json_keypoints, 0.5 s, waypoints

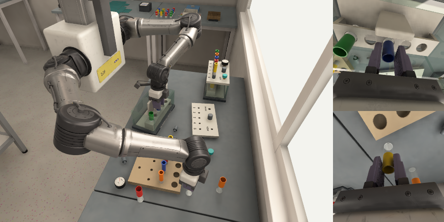R 598 -376 74, 0 0 -100, 14 99 0, 21. L 352 -41 96, 0 0 -100, 10 100 0, 27. Base. Camera 636 -747 739, -24 70 -67, 94 33 1
{"right": {"points": [598.2, -375.2, 194.3, 595.4, -395.9, 74.4, 601.1, -355.1, 74.3]}, "left": {"points": [352.3, -40.9, 215.9, 354.6, -17.7, 95.9, 350.0, -64.4, 95.9]}, "base": [0.0, 0.0, 0.000]}

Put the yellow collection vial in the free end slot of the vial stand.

{"right": {"points": [582.2, -346.2, 253.7, 579.7, -365.3, 133.7, 585.0, -327.4, 133.7]}, "left": {"points": [366.8, -36.7, 256.9, 370.0, -6.1, 136.8, 363.7, -67.7, 136.9]}, "base": [0.0, 0.5, 0.000]}
